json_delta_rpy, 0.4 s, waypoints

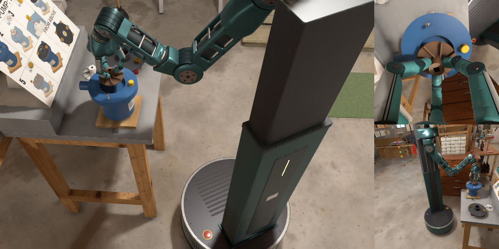R 324 388 225, 1 0 -100, -96 -29 -1, 22, tips 0 -19 152, 17 10 152, -17 10 152. Base. Camera -533 507 1050, 54 -25 -81, -42 -91 0

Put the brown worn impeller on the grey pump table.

{"arm": {"position": {"x": 80.9, "y": -133.0, "z": -12.7}, "rotation": {"roll": 0.1, "pitch": 0.4, "yaw": 0.0}, "grip": 0.05, "thumb": {"thumb_x": 0.0, "thumb_y": 7.3, "thumb_z": -3.4}, "index": {"index_x": -11.0, "index_y": -6.4, "index_z": -5.6}, "middle": {"middle_x": 11.8, "middle_y": -6.8, "middle_z": -6.2}}}
